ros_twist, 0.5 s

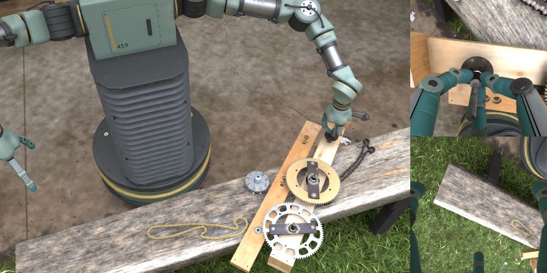R 439 -399 343, 0 0 -100, 0 100 0, 142, tips 0 -82 147, 71 41 147, -71 41 147. L 406 639 83, -2 7 -100, 99 -16 -3, 9, tips 0 10 146, 15 -8 147, -9 -4 146. Camera 1134 -75 1196, -60 18 -78, 29 96 -1

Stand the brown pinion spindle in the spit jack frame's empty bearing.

right_twist: {linear: {x: 0.000, y: 0.000, z: 0.000}, angular: {x: 0.00, y: 0.00, z: 0.00}}
right_gripper: {position: 0.142}
right_thumb: {thumb_x: 0.000, thumb_y: 0.000, thumb_z: 0.000}
right_index: {index_x: 0.000, index_y: 0.000, index_z: 0.000}
right_middle: {middle_x: 0.000, middle_y: 0.000, middle_z: 0.000}
left_twist: {linear: {x: -0.001, y: 0.000, z: -0.009}, angular: {x: 0.00, y: 0.00, z: 0.00}}
left_gripper: {position: 0.000}
left_thumb: {thumb_x: 0.000, thumb_y: 0.000, thumb_z: 0.000}
left_index: {index_x: 0.000, index_y: 0.000, index_z: 0.000}
left_middle: {middle_x: 0.000, middle_y: 0.000, middle_z: 0.000}
